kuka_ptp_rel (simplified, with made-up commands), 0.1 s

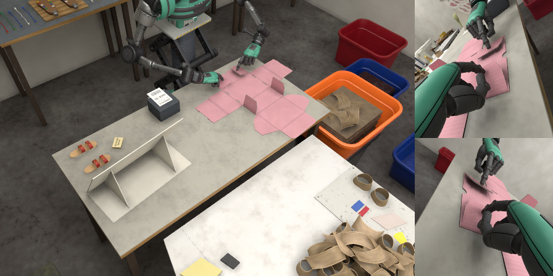R joints -7 33 -9 113 78 -63 -65, 360 -120 2, 9 31 -95, 27 91 32, 0, tips 33 78 95, 28 104 123, 5 40 64, -10 37 59, -22 38 54. L joints 2 45 -21 112 86 -55 -62, 366 112 9, 7 -30 -95, -23 92 -31, 0, tips 33 -78 95, 29 -110 121, 5 -40 64, -10 -38 58, -22 -38 54. Torso joints 286. Base. Camera 1416 -1199 1341, -47 45 -76, 69 72 1

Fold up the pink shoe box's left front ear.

R: PTP_REL {A1 -0.29, A2 2.16, A3 2.32, A4 1.45, A5 1.09, A6 -1.65, A7 1.62}
R: SET_index({index_x 0.6, index_y -1.0, index_z 0.2})
L: PTP_REL {A1 -0.27, A2 2.70, A3 2.00, A4 1.20, A5 1.07, A6 -1.42, A7 1.33}
